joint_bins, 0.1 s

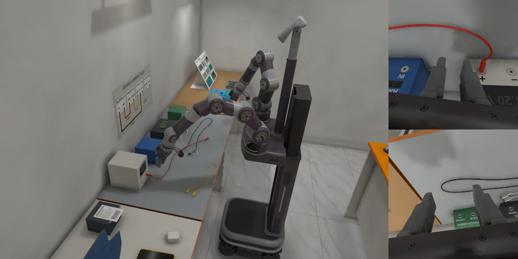R joints 49 -16 33 131 53 24 -97, 290 -346 960, 43 0 -90, 1 100 0, 60. L joints 24 37 21 76 24 31 -55, 566 362 890, 35 -7 -93, 21 98 0, 26. Torso joints 656. Base. Camera 71 1585 1869, 21 -84 -50, -97 -25 2

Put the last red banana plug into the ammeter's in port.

128 128 128 128 128 128 128 163 122 120 134 136 134 127 111 70 128 128 128 128
